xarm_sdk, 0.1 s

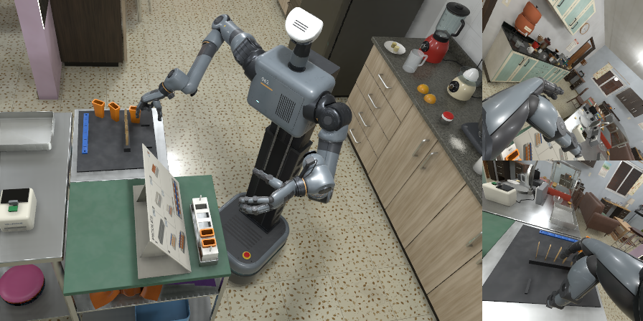R 359 -461 1027, 21 16 -97, 57 -82 -1, 53, tips 17 -1 124, 28 93 125, 6 44 75, -13 40 67. L 555 217 1363, 34 -93 -16, -92 -36 14, 96, tips 17 13 122, 29 -106 123, 6 -107 125, -18 -107 121. Base. Camera 1258 572 2351, -58 -33 -75, -65 74 17
right.set_servo_cartesian([359.0, -461.1, 1026.6, -179.2, -15.1, 34.5])
right.set_gripper_position(473)
right.move_thumb(16.5, -1.3, 123.9)
right.move_index(27.8, 93.3, 125.3)
right.move_middle(5.6, 43.8, 74.6)
right.move_ring(-13.1, 39.8, 66.8)
left.set_servo_cartesian([555.2, 217.3, 1363.1, 138.4, -77.9, -27.6])
left.set_gripper_position(850)
left.move_thumb(16.8, 12.6, 122.0)
left.move_index(29.1, -106.0, 123.5)
left.move_middle(5.6, -106.9, 124.6)
left.move_ring(-18.0, -107.0, 121.0)
base.move(0.0, 0.0, 0.0)

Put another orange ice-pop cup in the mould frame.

right.set_servo_cartesian([346.5, -515.9, 1027.5, -179.2, -15.1, 33.0])
right.set_gripper_position(478)
right.move_thumb(16.2, -1.2, 124.0)
right.move_index(27.3, 92.9, 125.0)
right.move_middle(5.6, 44.2, 74.9)
right.move_ring(-13.3, 39.9, 66.1)
left.set_servo_cartesian([555.5, 217.3, 1363.4, 138.5, -77.9, -27.7])
base.move(0.2, 0.0, 0.0)
